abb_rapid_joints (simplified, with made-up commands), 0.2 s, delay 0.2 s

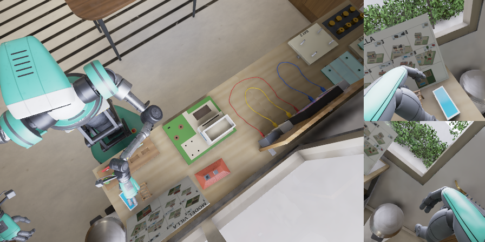R joints 60 115 -38 127 93 -49 26, 436 -401 273, 19 -1 -98, 98 0 19, 32, tips 15 23 124, 23 70 125, 7 71 125, -10 40 66, -22 39 59. L joints 64 21 -48 104 36 -87 63, 555 -16 167, 1 -34 -94, -100 -2 0, 93, tips 15 7 124, 23 -100 125, 6 -101 125, -10 -40 66, -21 -39 59. Torso joints 231. Base. Camera 639 253 1261, -21 15 -97, 58 82 1
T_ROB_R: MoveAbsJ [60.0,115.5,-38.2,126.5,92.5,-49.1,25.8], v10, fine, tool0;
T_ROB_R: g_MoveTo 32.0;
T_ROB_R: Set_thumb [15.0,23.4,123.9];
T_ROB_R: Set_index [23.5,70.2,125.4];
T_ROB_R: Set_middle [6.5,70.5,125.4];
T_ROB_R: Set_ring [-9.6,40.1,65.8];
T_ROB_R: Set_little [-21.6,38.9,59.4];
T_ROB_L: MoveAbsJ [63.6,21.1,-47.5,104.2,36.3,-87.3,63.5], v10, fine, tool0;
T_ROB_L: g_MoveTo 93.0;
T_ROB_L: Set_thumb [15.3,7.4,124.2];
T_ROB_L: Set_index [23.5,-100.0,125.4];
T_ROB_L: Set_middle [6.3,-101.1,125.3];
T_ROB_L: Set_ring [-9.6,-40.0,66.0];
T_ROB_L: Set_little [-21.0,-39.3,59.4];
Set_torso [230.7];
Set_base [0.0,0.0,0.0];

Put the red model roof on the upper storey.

T_ROB_R: g_MoveTo 31.8;
T_ROB_R: Set_thumb [15.0,23.5,123.9];
T_ROB_R: Set_index [23.4,70.1,125.5];
T_ROB_R: Set_ring [-9.6,40.0,65.8];
T_ROB_R: Set_little [-21.5,38.9,59.5];
T_ROB_L: MoveAbsJ [58.5,28.2,-44.6,108.3,28.6,-86.3,70.9], v300, fine, tool0;
T_ROB_L: g_MoveTo 56.3;
T_ROB_L: Set_thumb [15.4,-12.4,124.4];
T_ROB_L: Set_index [23.5,-81.2,125.6];
T_ROB_L: Set_middle [6.3,-81.3,125.3];
T_ROB_L: Set_ring [-9.7,-40.0,65.7];
T_ROB_L: Set_little [-20.8,-39.3,59.3];
Set_base [0.1,-0.1,0.0];
